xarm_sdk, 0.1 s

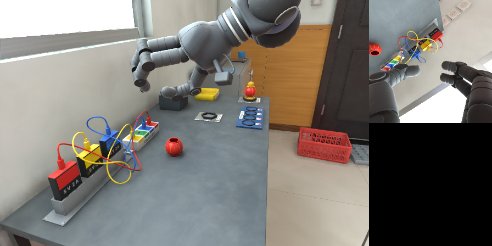R 669 30 273, 81 5 -58, 35 75 56, 45, tips 0 -34 159, 15 33 160, -15 33 160. Base. Camera 456 441 397, 31 -86 -40, -95 -32 -3
arm.set_servo_cartesian([668.5, 29.5, 272.5, 136.0, 36.6, 125.5])
arm.set_gripper_position(249)
arm.move_thumb(0.0, -34.2, 158.8)
arm.move_index(15.2, 32.8, 160.1)
arm.move_middle(-15.2, 32.9, 160.3)
base.move(0.0, 0.0, 0.0)

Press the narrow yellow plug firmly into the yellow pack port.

finish()
